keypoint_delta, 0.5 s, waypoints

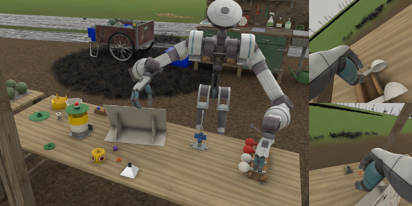R -52 743 1463, 20 93 -31, -85 1 -52, 50, tips 21 23 153, 30 93 154, 6 93 154. L 598 998 1210, 0 100 0, 42 0 91, 25, tips 21 -35 153, 30 -81 155, 6 -80 155. Base. Camera 1085, 1 45 89, 100 -1 0

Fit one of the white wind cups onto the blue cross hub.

R500500500504500502496500498t500500500i500500500m500500500 L503525503498501496501501504t500500500i500500500m500500500 B500500500
